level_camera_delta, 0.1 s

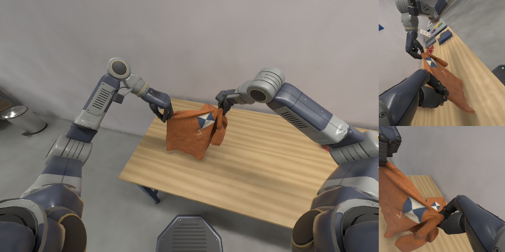R 143 374 408, -2 100 6, -27 -7 96, 0, tips 14 39 125, 25 49 125, 6 49 125, -10 43 56, -22 42 51. L -108 391 382, 6 100 -1, -99 6 8, 0, tips 13 -39 125, 24 -47 125, 6 -52 126, -10 -43 56, -22 -42 51. Base. Head 0 49. Camera 1534, 0 75 66, 100 0 0

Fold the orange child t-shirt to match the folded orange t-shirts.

R507476501502512500500t507544474i492480489m498481487r500500500l501499500 L500478518500496498500t508456475i492520490m498521487r500500500l501501500 B500500500 E501500
